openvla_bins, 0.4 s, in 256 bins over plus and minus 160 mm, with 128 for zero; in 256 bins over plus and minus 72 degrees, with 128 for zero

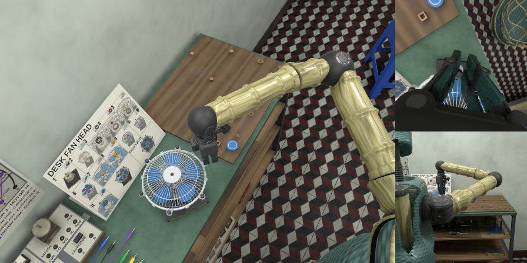R 41 87 1139, 12 51 85, 22 82 -52, 12. Base. Camera 1201, -11 -51 -85

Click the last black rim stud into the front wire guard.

126 132 131 128 127 129 0 128 128 128
